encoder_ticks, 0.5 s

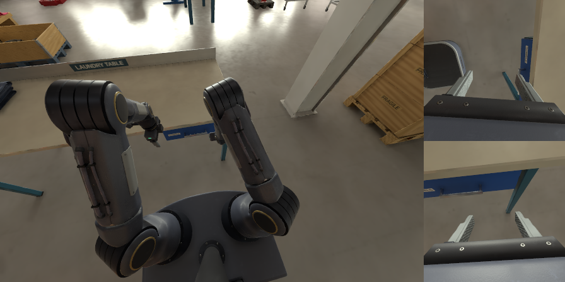R joints -31 65 -34 112 -2 -23 19, 540 -150 830, 60 -1 -80, -1 -100 1, 80. L joints -33 46 -41 99 14 37 72, 512 177 940, 13 -1 -99, 97 -18 13, 84. Torso joints 568. Base. Head -12 57. Camera 42 -14 1568, 53 -11 -84, -20 -98 0
1699,2785,1656,3321,2021,1786,2267,80,1669,2571,1586,3174,2202,2465,2867,84,568,0,0,2048,1916,2701

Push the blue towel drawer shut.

1827,2537,1748,3282,1883,2185,2197,88,1676,2548,1578,3186,2193,2468,2853,88,568,0,0,2048,1916,2701
